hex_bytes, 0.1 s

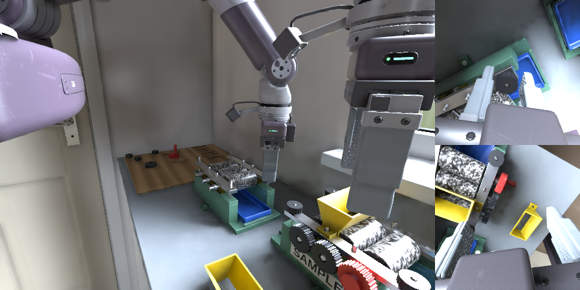R 146 93 203, 0 100 0, -44 0 -90, 94. L 118 201 460, -1 100 1, -21 0 -98, 34. Base. Camera 304, 0 28 96, 100 0 0

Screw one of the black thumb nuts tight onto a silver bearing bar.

8008008008008008000008008008007FD7FB557A28800800800
